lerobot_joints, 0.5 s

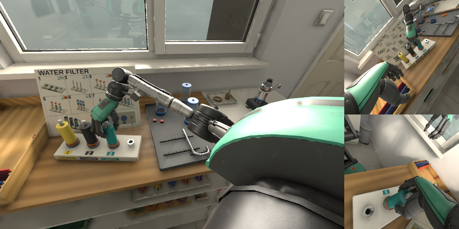R joints 52 35 -35 76 84 -90 -66, 530 -185 116, 1 0 -100, 1 100 0, 32, tips 15 23 124, 24 70 125, 6 70 125, -10 43 55, -22 42 51. L joints -51 124 57 105 118 -47 -16, 495 154 262, -1 0 -100, -58 81 0, 50, tips 15 -14 124, 21 -79 125, 4 -79 125, -12 -80 122, -27 -82 109. Torso joints 296. Base. Head -45 37. Camera 91 -62 542, 52 -57 -64, -71 -70 5
{"right_j1.pos": 52.0, "right_j2.pos": 35.0, "right_j3.pos": -34.8, "right_j4.pos": 76.4, "right_j5.pos": 84.0, "right_j6.pos": -89.8, "right_j7.pos": -65.8, "right_grip.pos": 33, "right_thumb_x.pos": 14.7, "right_thumb_y.pos": 23.2, "right_thumb_z.pos": 123.9, "right_index_x.pos": 23.8, "right_index_y.pos": 70.1, "right_index_z.pos": 125.1, "right_middle_x.pos": 6.0, "right_middle_y.pos": 69.8, "right_middle_z.pos": 124.7, "right_ring_x.pos": -10.0, "right_ring_y.pos": 43.4, "right_ring_z.pos": 55.5, "right_little_x.pos": -22.0, "right_little_y.pos": 42.2, "right_little_z.pos": 50.5, "left_j1.pos": -51.1, "left_j2.pos": 123.8, "left_j3.pos": 57.5, "left_j4.pos": 105.5, "left_j5.pos": 117.5, "left_j6.pos": -47.0, "left_j7.pos": -16.1, "left_grip.pos": 52, "left_thumb_x.pos": 15.0, "left_thumb_y.pos": -14.4, "left_thumb_z.pos": 124.3, "left_index_x.pos": 21.0, "left_index_y.pos": -79.2, "left_index_z.pos": 125.2, "left_middle_x.pos": 4.0, "left_middle_y.pos": -79.3, "left_middle_z.pos": 125.4, "left_ring_x.pos": -12.4, "left_ring_y.pos": -80.3, "left_ring_z.pos": 121.6, "left_little_x.pos": -27.2, "left_little_y.pos": -81.7, "left_little_z.pos": 109.4, "t1.pos": 296.4, "forward.pos": 0.0, "left.pos": 0.0, "turn_left.pos": 0.0, "pan.pos": -45.4, "tilt.pos": 36.8}

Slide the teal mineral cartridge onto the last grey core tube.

{"right_j1.pos": 52.5, "right_j2.pos": 36.0, "right_j3.pos": -36.1, "right_j4.pos": 77.2, "right_j5.pos": 85.3, "right_j6.pos": -89.1, "right_j7.pos": -65.2, "right_grip.pos": 43, "right_thumb_x.pos": 14.6, "right_thumb_y.pos": 17.2, "right_thumb_z.pos": 124.2, "right_index_x.pos": 24.1, "right_index_y.pos": 76.0, "right_index_z.pos": 125.4, "right_middle_x.pos": 5.4, "right_middle_y.pos": 75.5, "right_middle_z.pos": 124.8, "right_ring_x.pos": -10.1, "right_ring_y.pos": 42.6, "right_ring_z.pos": 57.4, "right_little_x.pos": -21.8, "right_little_y.pos": 41.2, "right_little_z.pos": 52.0, "left_j1.pos": -51.0, "left_j2.pos": 123.8, "left_j3.pos": 57.5, "left_j4.pos": 105.5, "left_j5.pos": 117.6, "left_j6.pos": -47.1, "left_j7.pos": -16.1, "left_grip.pos": 52, "left_thumb_x.pos": 15.2, "left_thumb_y.pos": -14.1, "left_thumb_z.pos": 124.3, "left_index_x.pos": 21.0, "left_index_y.pos": -79.1, "left_index_z.pos": 125.2, "left_middle_x.pos": 4.1, "left_middle_y.pos": -79.8, "left_middle_z.pos": 125.1, "left_ring_x.pos": -12.5, "left_ring_y.pos": -80.3, "left_ring_z.pos": 121.6, "left_little_x.pos": -27.5, "left_little_y.pos": -82.2, "left_little_z.pos": 109.2, "t1.pos": 296.1, "forward.pos": -0.1, "left.pos": -0.1, "turn_left.pos": 0.0, "pan.pos": -45.4, "tilt.pos": 36.8}
